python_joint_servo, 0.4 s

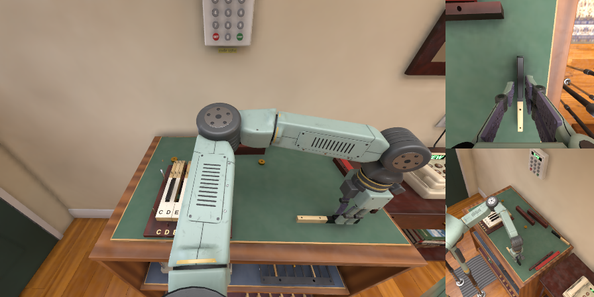R joints 21 107 87 107 73 88 -14, 336 -459 53, 0 0 -100, -91 42 0, 20. Torso joints 619. Base. Camera 234 -34 519, 71 -31 -64, -40 -92 0
arm.servo_j([0.370, 1.864, 1.521, 1.874, 1.278, 1.532, -0.240])
arm.gripper.move(0.020)
torso.move(0.619)
base.move(0.000, 0.000, 0.000)

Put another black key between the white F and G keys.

arm.servo_j([0.369, 1.864, 1.520, 1.875, 1.277, 1.532, -0.240])
arm.gripper.move(0.000)
